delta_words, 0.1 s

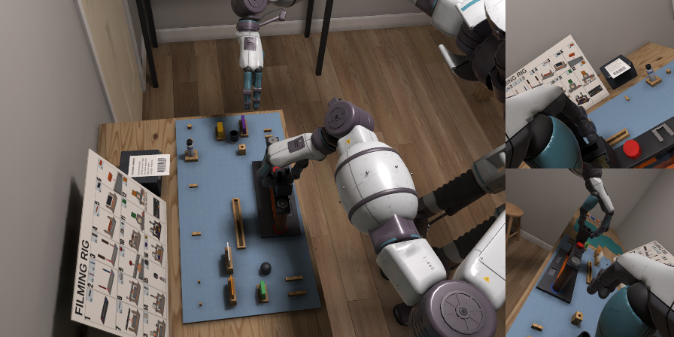R 14 1001 1054, -1 98 -18, -4 -18 -98, 106, tips 21 -4 153, 33 120 156, 9 125 154. L 85 985 724, -8 100 0, 99 8 12, 24, tips 22 -35 153, 34 -78 155, 9 -79 154. Base. Camera 1167, 1 79 61, 100 -1 0

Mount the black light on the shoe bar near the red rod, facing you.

R left 25 down 37 near 27 tipaway 4 ccw 13 close 17t500511500i500494498m500489500 L left 1 down 1 near 1 tipaway 0 open 1t500500500i500499500m500500500 B500500500
